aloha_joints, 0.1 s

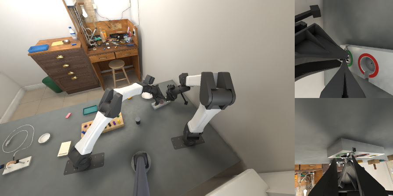R joints -12 4 127 33 45 -68, 384 -273 35, 34 65 -68, -89 46 -1, 32. L joints 48 62 52 19 55 60, 384 -251 38, -2 -83 -56, 5 56 -83, 0. Camera -84 -15 642, 63 -13 -76, -20 -98 0
[0.837, 1.078, 0.908, 0.338, 0.965, 1.042, 0.00, -0.201, 0.072, 2.210, 0.571, 0.789, -1.184, 0.43]

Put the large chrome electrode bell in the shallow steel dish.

[0.837, 1.078, 0.908, 0.338, 0.970, 1.027, 0.00, -0.201, 0.072, 2.212, 0.570, 0.789, -1.175, 0.43]
